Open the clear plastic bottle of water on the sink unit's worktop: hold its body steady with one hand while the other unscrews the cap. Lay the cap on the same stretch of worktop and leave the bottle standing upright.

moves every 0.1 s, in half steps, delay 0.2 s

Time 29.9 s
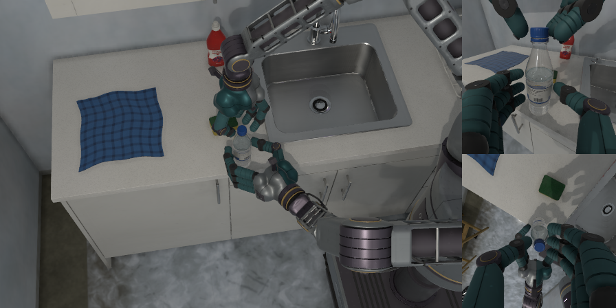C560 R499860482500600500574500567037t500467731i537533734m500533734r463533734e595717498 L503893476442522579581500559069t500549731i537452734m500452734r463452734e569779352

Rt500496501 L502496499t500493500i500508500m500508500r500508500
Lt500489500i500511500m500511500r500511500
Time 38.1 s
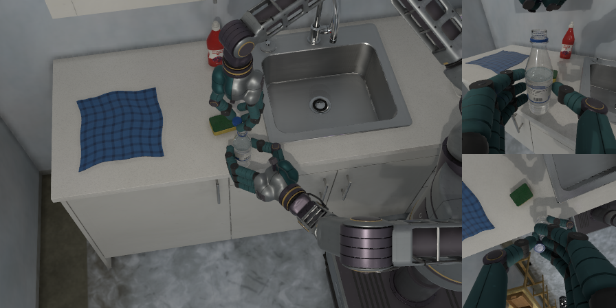C560 R497848485500600500597500474013t500479731i537501730m500520735r463515735e596743534 L504893476442522578580500560061t500546732i537457735m500456735r463458735e569778351

R399538523502528503500 L508492490499500498500t500516500i500483500m500485500r500484500
R410558521503528505500 L514488485496500498500t500518500i500483500m500482500r500482500
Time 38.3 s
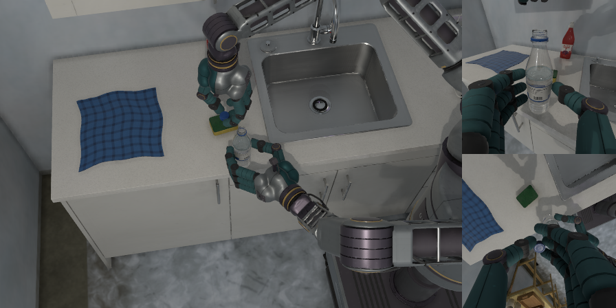C560 R487846487501600499594498465013t500479731i537501730m500520735r463515735e589747529 L504893476442522578580500560065t500548732i537455735m500454735r463456735e569778351

R426578516505528504500 L525482468492500495500t500514500i500487500m500486500r500485500
R441592514506528506500e452576466 L536478455489502493500
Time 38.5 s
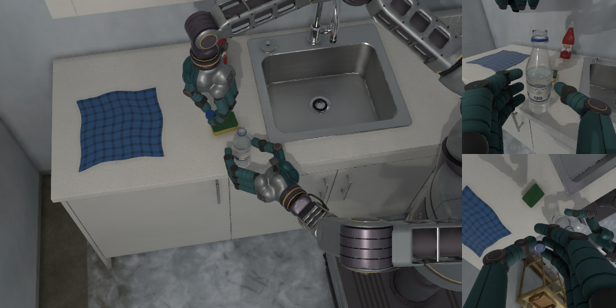C560 R474851491503600498588497453013t500479731i537501730m500520735r463515735e578758521 L504893475442523578580500560086t500559732i537443735m500444735r463444735e570776350

R457604510505528509500e464572482 L548468436487502489500t500505500
R471610506505528509500e473568490 L558458426487502489500
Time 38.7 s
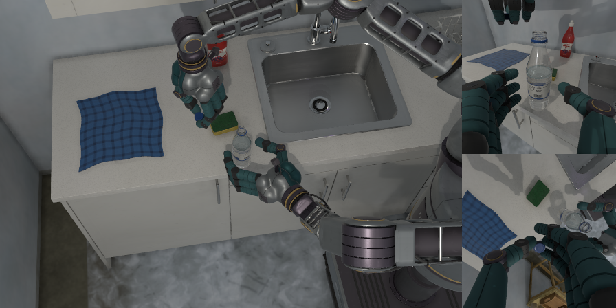C560 R466859493504600498583496445013t500479731i537501730m500520735r463515735e572766517 L507891471442527577580500560104t500567732i537435735m500435735r463435735e572769349

R483612506504528507500 L561450419487500489500
R489612502503528505500 L559448420487502489500
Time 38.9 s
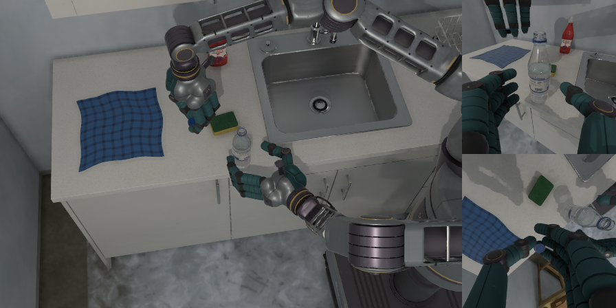C560 R463867493503600498579497439013t500479731i537501730m500520735r463515735e570770516 L511890466443531576580500560108t500569732i537433735m500433735r463433735e573765347

R494614501503528505500 L557442424487502489500e558404453
R497612499501528506500 L555440428487502489500
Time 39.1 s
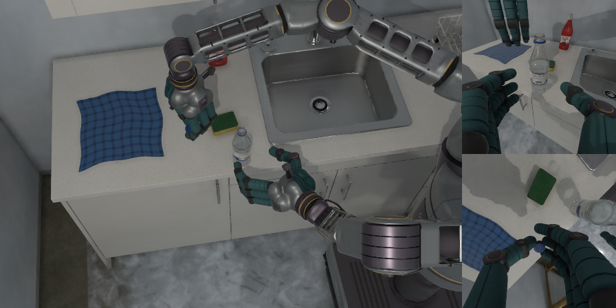C560 R461878494503600499573497431013t500479731i537501730m500520735r463515735e568776515 L517885458444537574580500560109t500570732i537433735m500433735r463433735e578754343

R502598499501528506500 L550442432487502489500
R504576500502526503500 L544446446488502491500
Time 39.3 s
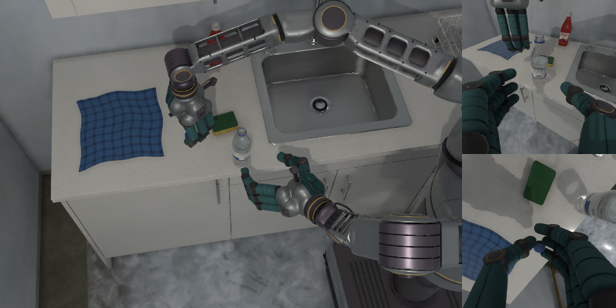C560 R459890494502600499565498424013t500479731i537501730m500520735r463515735e566782514 L523880450445542572580500560109t500570732i537433735m500433735r463433735e584744339

R503548498502520503500e492538495 L530458461490502492500
R503530498500512504500t500519492r500483492 L519472477494502494500
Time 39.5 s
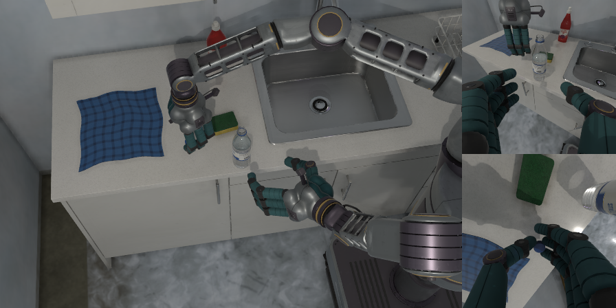C560 R459901494502600499557499418013t500479731i537501730m500520735r463515735e565787514 L528875443447548570580500560109t500570732i537433735m500433735r463433735e591733335

R503516501500506504500 L509486488
R503508498
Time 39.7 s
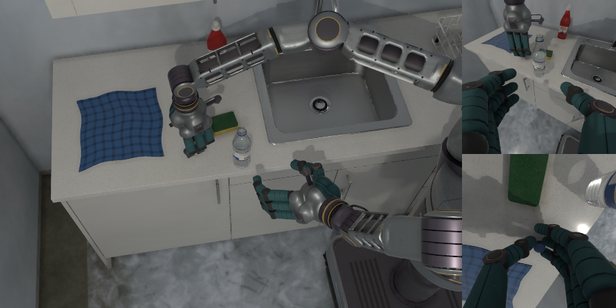C560 R459907494502600500551499414013t500479731i537501730m500520735r463515735e565790513 L532870439448552568580501560109t500570732i537433735m500433735r463433735e598726333

R502502496m500483493r500484494
hold
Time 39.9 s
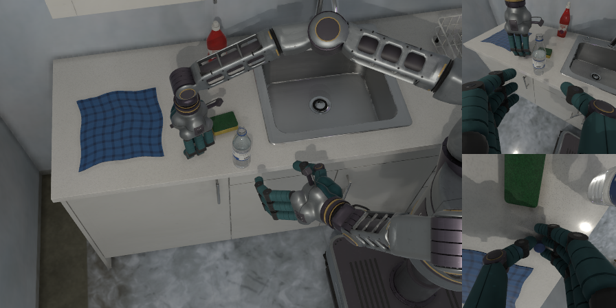C560 R459909495500600500548500412013t500479731i537501730m500520735r463515735e565791514 L532869437449553568580500560109t500570732i537433735m500433735r463433735e600724332

hold
R502496499
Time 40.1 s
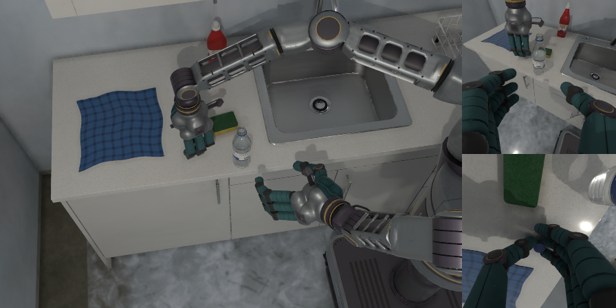C560 R459909495500600500548500412013t500479731i537501730m500520735r463515735e565791515 L533869437449553568580500560109t500570732i537433735m500433735r463433735e600724332

hold
hold
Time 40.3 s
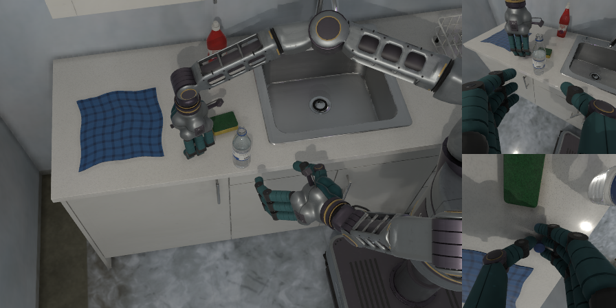C560 R459909495500600500548500412013t500479731i537501730m500520735r463515735e566791515 L532869437449553568580500560109t500570732i537433735m500433735r463433735e600724332

hold
R503496498
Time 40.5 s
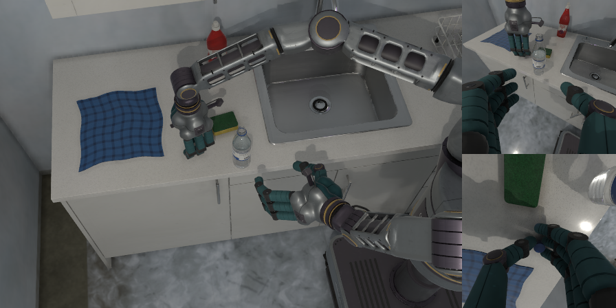C560 R459909495500600500548500412012t500479731i537501730m500520735r463515735e566791515 L532869437449553568580500560109t500570732i537433735m500433735r463433735e600724332

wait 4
Rt500509497m500491497r500492497
Rt500501500m500499500r500499500
Rt500499500i500501500m500501500r500501500
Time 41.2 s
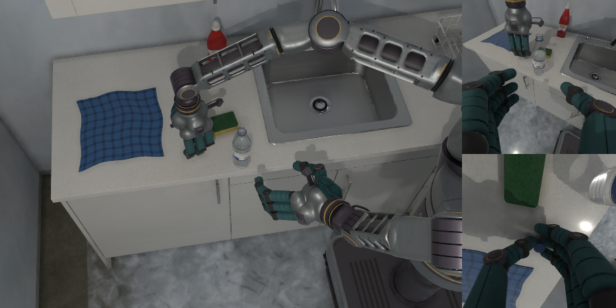C560 R459909495500600500548500412013t500479731i537501730m500520735r463515735e566791515 L532869437449553568580500560109t500570732i537433735m500433735r463433735e600724332

R503496498t500499500i500502500m500501500r500502500
Rt500499499i500503500m500502499r500502499
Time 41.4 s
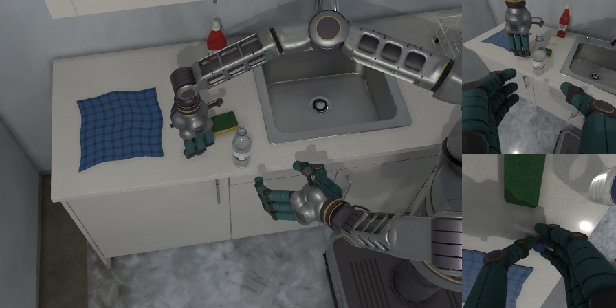C560 R459909495500600500548500412014t500478732i537501730m500520735r463516735e566791515 L532869437449553568580500560109t500570732i537433735m500433735r463433735e600724332

Rt500498499i500504500m500502499r500502499
Rt500491499i500517502m500508499r500511499
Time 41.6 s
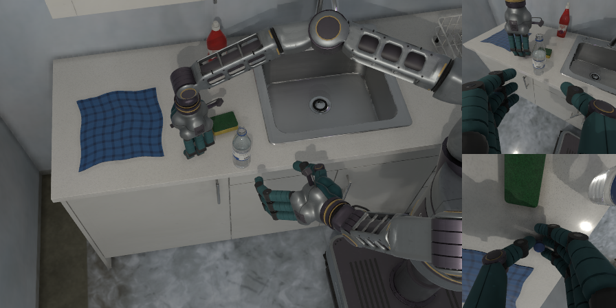C560 R459909495500600500548500412018t500476732i537502730m500522735r463518736e566791515 L532869437449553568580500560109t500570732i537433735m500433735r463433735e600724332

Rt500485500i500522503m500514499r500515499
Rt500485500i500523504m500511500r500515500
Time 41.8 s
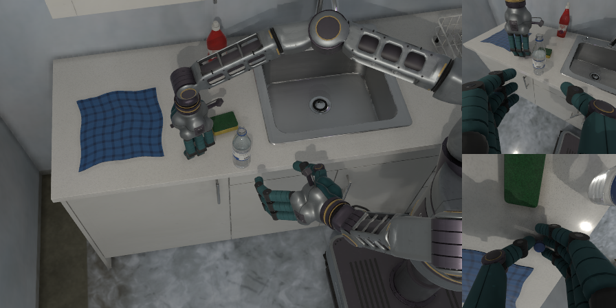C560 R459909495500600500548500412020t500475731i537504730m500524735r463519735e566791515 L532869437449553568580500560109t500570732i537433735m500433735r463433735e600724332

Rt500492500i500515503m500504500r500507500
Ri500509502m500498501r500501501
